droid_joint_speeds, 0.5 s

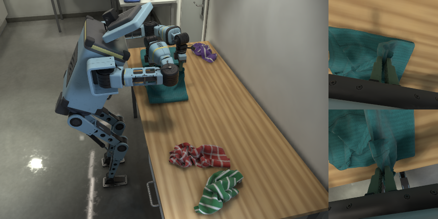R joints 118 15 -79 118 94 -100 106, 355 -7 956, 0 0 -100, -3 -100 0, 8. L joints 122 6 -83 74 -89 97 -115, 545 -13 957, 0 0 -100, -5 -100 0, 8. Torso joints 377. Base. Camera 98 -1505 1893, 17 75 -64, 98 -22 0

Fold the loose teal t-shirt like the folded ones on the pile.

[-0.02, -0.11, -0.04, -0.09, -0.06, 0.02, 0.02, 0.94, -0.03, 0.12, -0.01, 0.12, -0.02, -0.02, -0.01, 0.94, 0.000, 0.000, 0.000, 0.000]
